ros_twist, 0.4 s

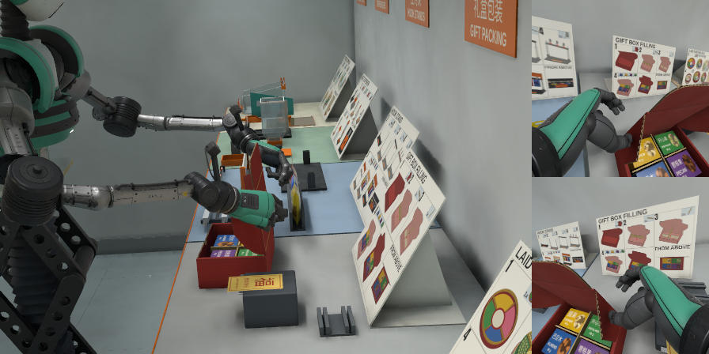R 516 -165 179, 11 76 -64, 99 -15 0, 46, tips 14 16 124, 23 77 125, 6 77 125, -10 41 66, -22 39 59. L 559 111 181, -12 -75 -64, -99 16 0, 46, tips 14 -16 124, 24 -77 125, 7 -76 125, -10 -40 66, -22 -39 59. Base. Camera 426 -1728 697, 6 96 -26, 99 -8 -6

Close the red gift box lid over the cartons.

right_twist: {linear: {x: -0.005, y: 0.026, z: 0.005}, angular: {x: -0.02, y: -0.07, z: 0.18}}
right_gripper: {position: 0.047}
right_thumb: {thumb_x: 0.000, thumb_y: 0.000, thumb_z: 0.000}
right_index: {index_x: 0.000, index_y: 0.000, index_z: 0.000}
right_middle: {middle_x: 0.000, middle_y: 0.000, middle_z: 0.000}
right_ring: {ring_x: 0.000, ring_y: 0.000, ring_z: 0.000}
right_little: {little_x: 0.000, little_y: 0.000, little_z: 0.000}
left_twist: {linear: {x: -0.016, y: -0.023, z: 0.004}, angular: {x: 0.00, y: -0.04, z: -0.15}}
left_gripper: {position: 0.046}
left_thumb: {thumb_x: 0.003, thumb_y: -0.004, thumb_z: 0.002}
left_index: {index_x: 0.000, index_y: 0.000, index_z: 0.000}
left_middle: {middle_x: 0.000, middle_y: 0.000, middle_z: 0.000}
left_ring: {ring_x: 0.000, ring_y: 0.000, ring_z: 0.000}
left_little: {little_x: 0.000, little_y: 0.000, little_z: 0.000}
cmd_vel: {linear: {x: 0.000, y: 0.000}, angular: {z: 0.000}}
